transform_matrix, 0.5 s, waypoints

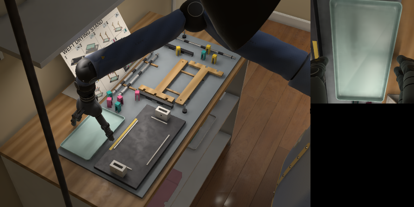R 939 6 47, 0 0 -100, 99 -11 0, 152, tips 0 -92 177, 15 91 178, -15 90 178. Base. Camera 248 908 1318, 29 -64 -71, -91 -41 0
matrix: 0.113 0.994 -0.001 0.939 0.994 -0.113 -0.004 0.006 -0.004 0.000 -1.000 0.047; gripper: 0.152; thumb: 0.000 -0.092 0.177; index: 0.015 0.091 0.178; middle: -0.015 0.090 0.178
base: 0.000 0.000 0.000

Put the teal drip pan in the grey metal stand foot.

matrix: 0.114 0.993 0.001 0.940 0.993 -0.114 -0.003 0.005 -0.003 0.001 -1.000 0.031; index: 0.015 0.090 0.178; middle: -0.015 0.091 0.178
base: 0.000 0.001 0.000
